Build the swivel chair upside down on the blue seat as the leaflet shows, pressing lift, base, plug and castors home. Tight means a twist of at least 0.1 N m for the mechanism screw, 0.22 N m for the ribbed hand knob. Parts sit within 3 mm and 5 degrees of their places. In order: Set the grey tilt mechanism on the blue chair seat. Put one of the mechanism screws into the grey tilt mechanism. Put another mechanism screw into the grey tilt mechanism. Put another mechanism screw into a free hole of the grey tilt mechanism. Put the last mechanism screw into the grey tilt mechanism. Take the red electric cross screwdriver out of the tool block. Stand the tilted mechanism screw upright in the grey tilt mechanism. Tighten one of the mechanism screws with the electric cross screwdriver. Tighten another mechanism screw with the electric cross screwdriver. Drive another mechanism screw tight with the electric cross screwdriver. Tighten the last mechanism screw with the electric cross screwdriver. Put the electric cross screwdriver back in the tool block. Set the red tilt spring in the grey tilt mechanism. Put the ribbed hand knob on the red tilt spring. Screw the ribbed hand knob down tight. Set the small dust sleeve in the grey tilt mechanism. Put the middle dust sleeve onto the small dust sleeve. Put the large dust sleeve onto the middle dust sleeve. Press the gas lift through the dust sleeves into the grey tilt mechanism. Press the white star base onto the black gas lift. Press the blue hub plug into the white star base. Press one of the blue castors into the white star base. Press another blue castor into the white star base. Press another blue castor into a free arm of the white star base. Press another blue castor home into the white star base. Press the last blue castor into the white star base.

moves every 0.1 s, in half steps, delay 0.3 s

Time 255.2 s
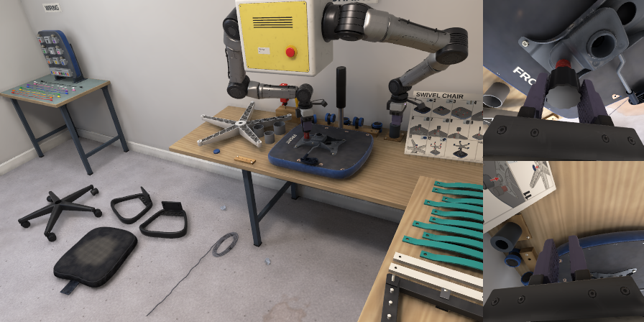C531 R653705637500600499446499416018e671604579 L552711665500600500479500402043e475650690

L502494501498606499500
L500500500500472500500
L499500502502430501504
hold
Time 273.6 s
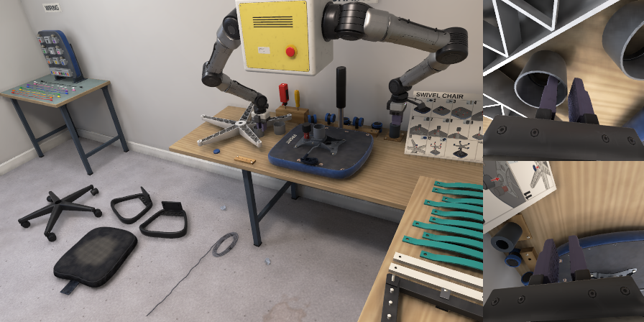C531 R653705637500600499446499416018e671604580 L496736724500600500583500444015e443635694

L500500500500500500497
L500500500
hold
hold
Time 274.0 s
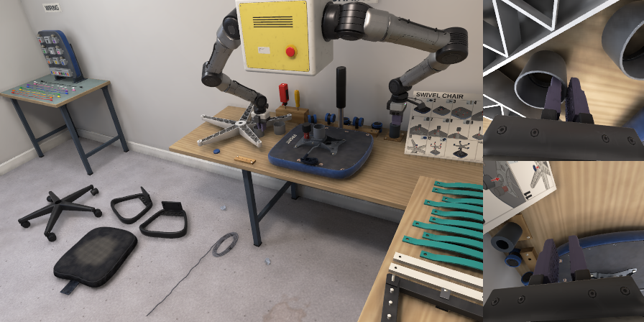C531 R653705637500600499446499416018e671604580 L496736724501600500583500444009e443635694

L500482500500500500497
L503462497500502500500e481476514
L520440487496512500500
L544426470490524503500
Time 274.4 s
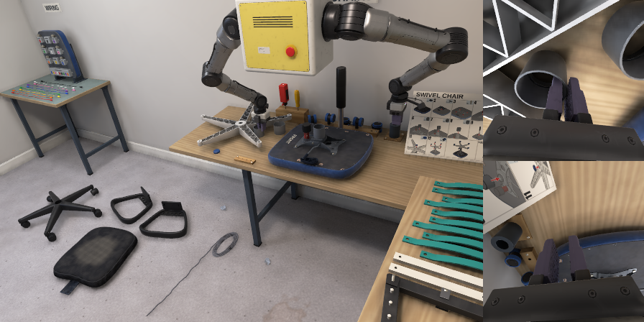C531 R653705637500600499446499416018e671604580 L496735724500600500583500444008e442635694

L568428454488532502500
L582436445488538502500
L587444438489540500500
L587450438492542499500
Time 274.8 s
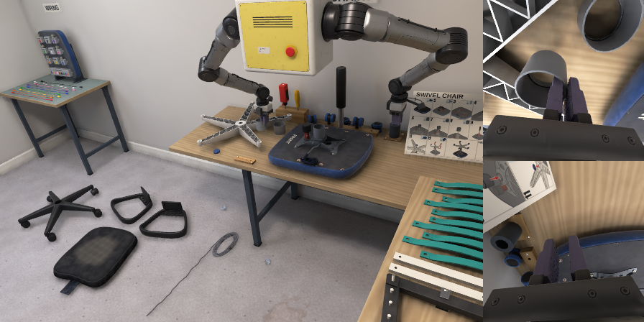C531 R653705637500600499446499416018e671604580 L505720718499600495573497432008e440630698

L589454434494542498500
L589454434496544499500
L588456432499546497500
L586458431501548496500
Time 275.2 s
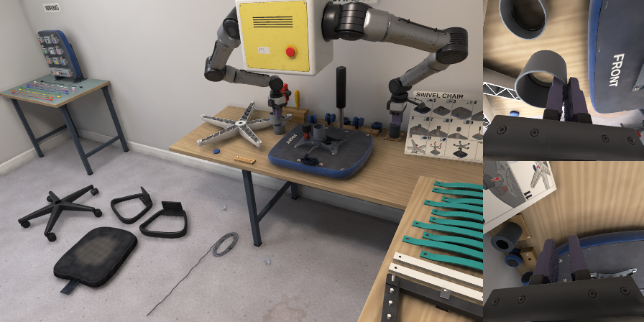C531 R653705637500600499446499416018e671604580 L524709704497599490548493413008e450633701

L583458428501552496500e579518512
L583460428503554497500
L579464431506556496500
L576468429505558493500
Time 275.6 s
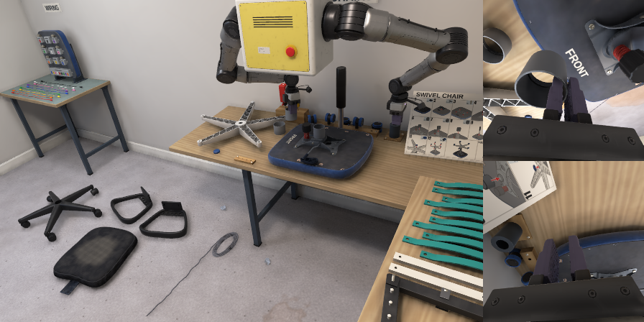C531 R653705637500600499446499416018e671604580 L545698686495600493507493401008e466638703

L571472431505560493500
L565474434505558493500
L552480445502548494500
L535486460501534496500
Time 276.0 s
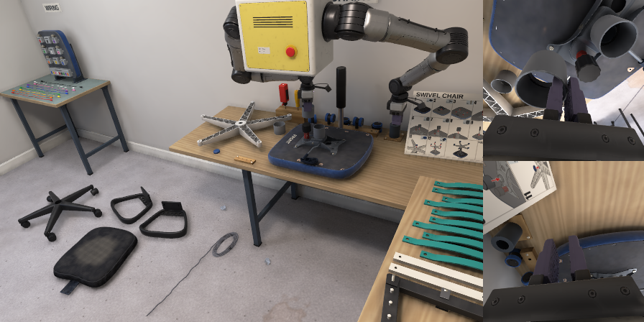C531 R653705637500600499446499416018e671604580 L560692673497600498468497405008e485641703

L516492481501518498500
hold
L500500500
hold
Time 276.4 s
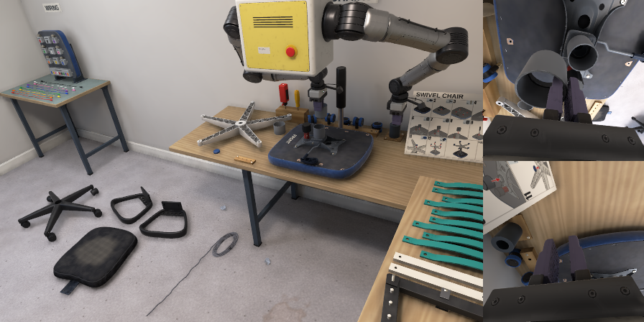C531 R653705637500600499446499416018e671604580 L568688664500600500444500417008e496641703

L499500497
L494504487
L488510476
L483514461
L481518456
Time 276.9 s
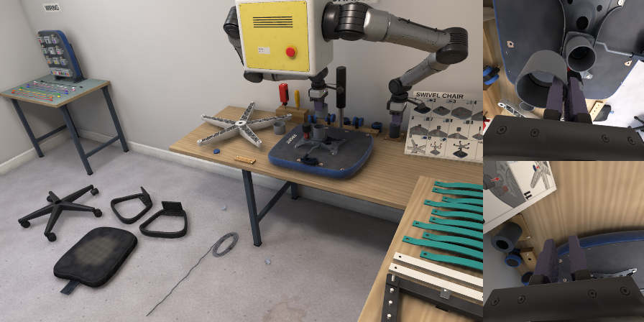C531 R653705637500600499446499416018e671604580 L568689663500600500444500417008e496641702

L480518453
L480518458
L489518474
L496514490
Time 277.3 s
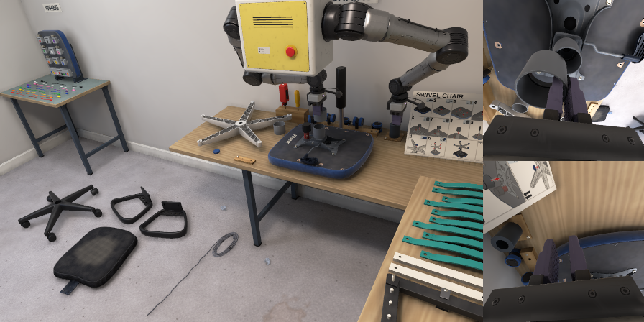C531 R653705637500600499446499416018e671604580 L564692654500600500444500417008e495645697

L500508500
L499502502498500499500
hold
hold
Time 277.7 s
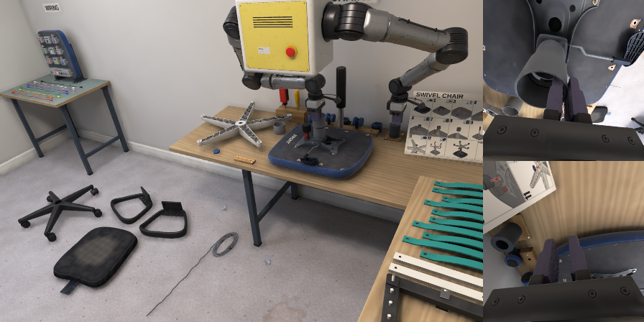C531 R653705637500600499446499416018e671604580 L562695650500600500444500417007e494647695

hold
L500504500
L500506500
L500508500
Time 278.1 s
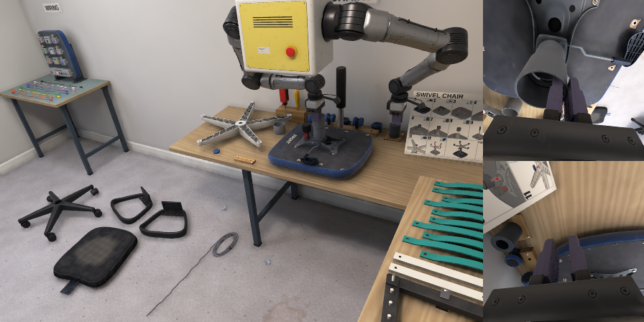C531 R653705637500600499446499416018e671604580 L562695650500600499444500417007e494647695

L500510500
L501510498
L501510498
L500510500503502499500
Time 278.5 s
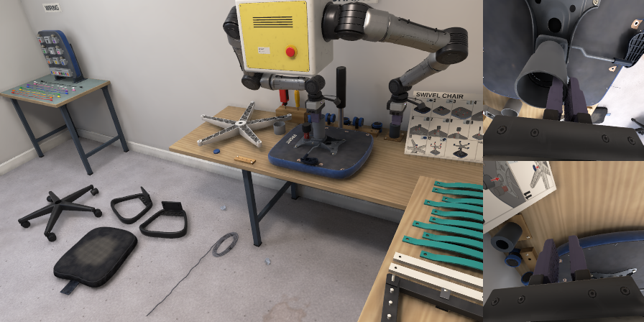C531 R653705637500600499446499416018e671604580 L562697650500600499444500417007e493647695

L499510502
L500508500500500500500
L500500500500500500500
hold
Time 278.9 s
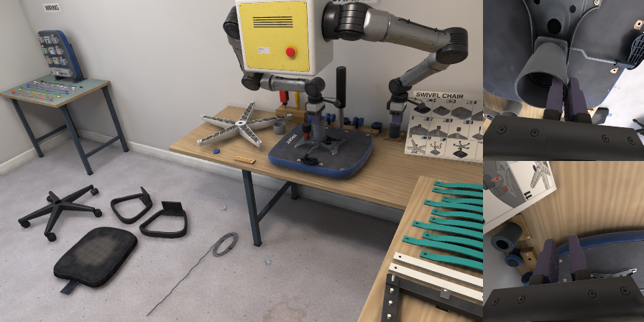C531 R653705637500600499446499416018e671604580 L562699650501600500443501418007e493648694

hold
hold
hold
hold
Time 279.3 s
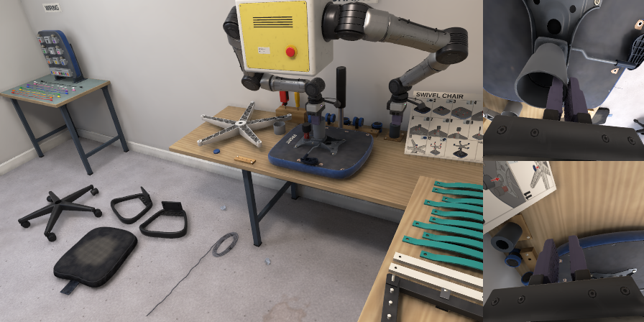C531 R653705637500600499446499416018e671604580 L562699650501600500443501418007e493648694

L500500500500500500513
hold
hold
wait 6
L499486502500498500500
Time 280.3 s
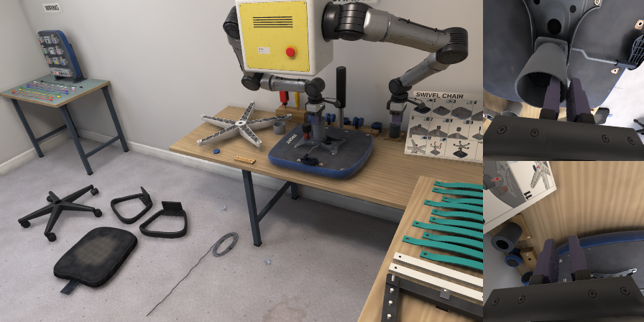C531 R653705637500600499446499416018e671604580 L562699650501600500443501418020e493648694

L497466503500498500540
L478456523504486495540
L449456553510466487540
L424472573510452480540
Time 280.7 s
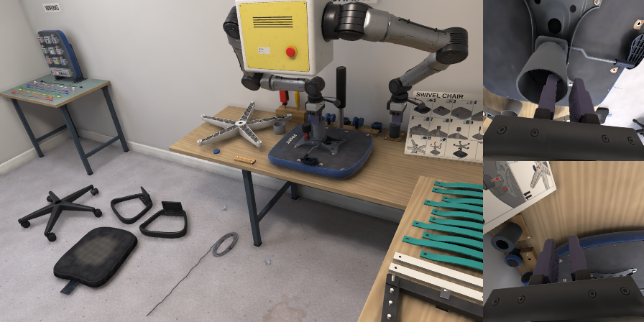C531 R653705637500600499446499416018e671604580 L562696650501600500444501417029e493647695

L415492582509448478540
L420512587504446478535
L426524589500444478500
L432534589495444481500e390452499
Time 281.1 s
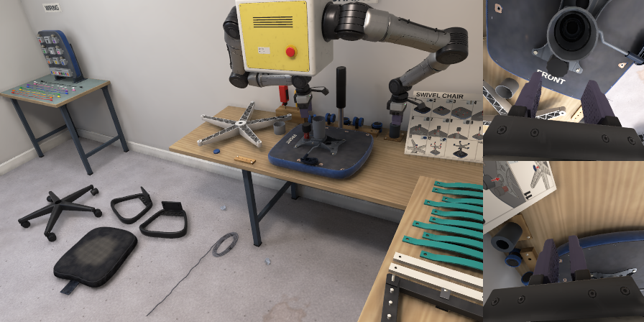C531 R652705637500600499446499416018e671604580 L545690667514598510479513403070e470642700

L440542590489444485500e415454498
L450546592486442488500e439464497
L459548587481442493500
L468550586477444497500
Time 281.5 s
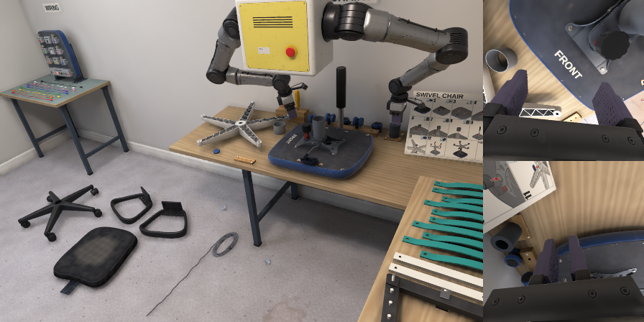C531 R652705637500600499446499416018e671604579 L533697685522597513518509402091e446632700

L475550585476444501500
L481550581477444504500
L485548576477444508500
L486546572480444513500
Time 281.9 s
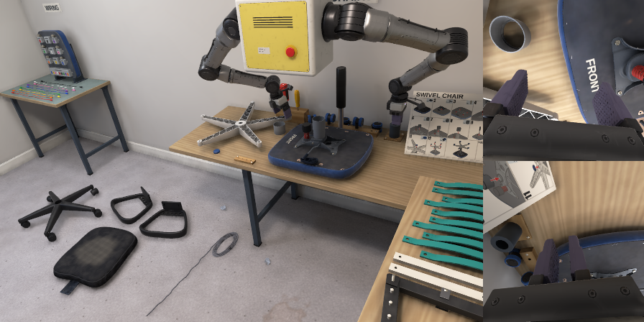C531 R653705637500600499446499416018e671604579 L524709706519598505563491423091e441629700

L488544568486446518500
L491534555494454519500
L494522536501466518500
L494512519505480515500
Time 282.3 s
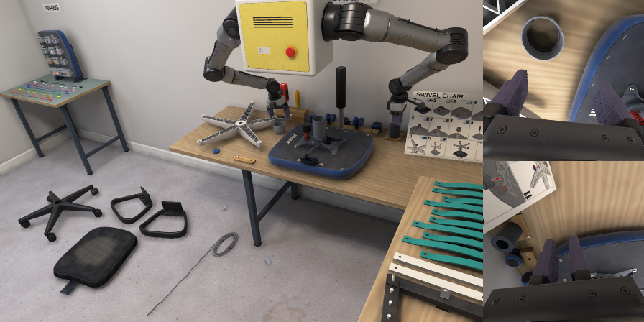C531 R653705637500600499446499416018e671604579 L522718720510599498588490453091e448633701

hold
L499500502
hold
L500500500500500500496
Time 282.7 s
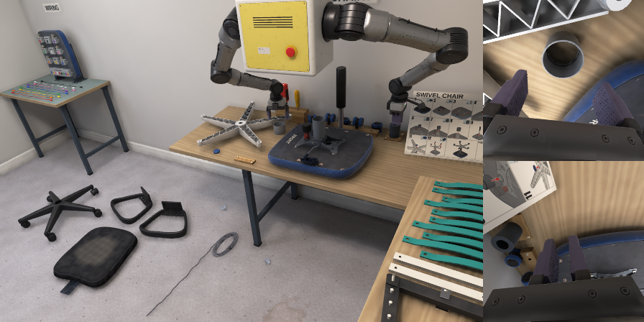C531 R653705637500600499446499416018e671604579 L521721725500600500595500468091e453636701

L501508507
L502522516500502500500
L504536517
L504546512500500500496
L502548505e529514497
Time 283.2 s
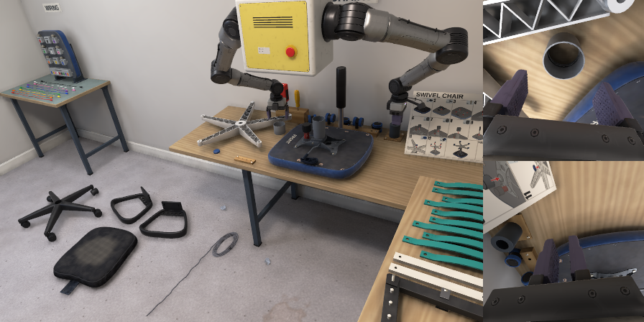C531 R653705637500600499446499416018e671604579 L521723727500600500595500468088e455637701

L499542502500500500495
L499530502
L498518499
L501510498
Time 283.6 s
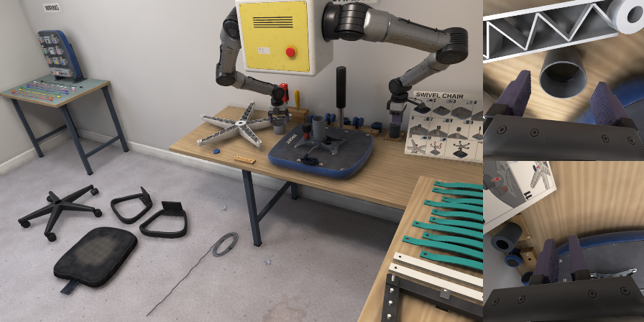C531 R653705637500600499446499416018e671604579 L521734729500600500595500468078e462640700

hold
hold
L497500501500500500496
hold
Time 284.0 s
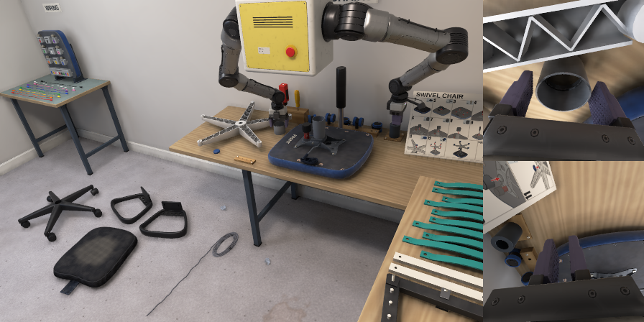C531 R653705637500600499446499416018e671604580 L521736729500600500595500468078e463641699

L500500500
hold
L500500500500500500496
L500500500
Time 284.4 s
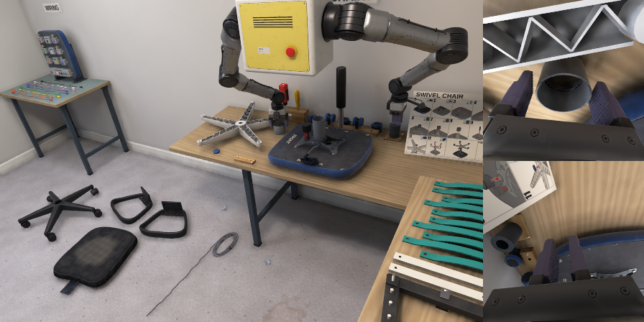C531 R653705637500600499446499416018e671604579 L521736729500600500595500468074e463641699

L500500500500500500496
hold
L500500500500500500496
hold
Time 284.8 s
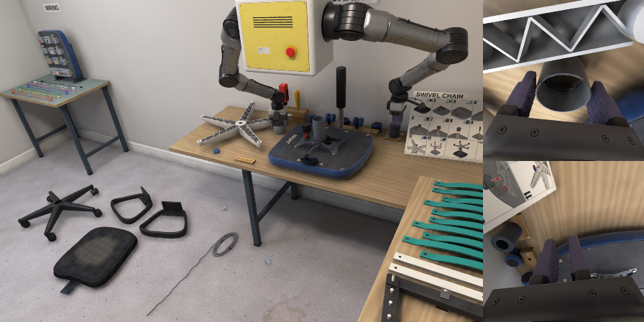C531 R653705637500600499446499416018e671604579 L521736729500600500595500468067e463641699

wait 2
L500482500
L501462496
L507442481499508502500
L515428463498514506500
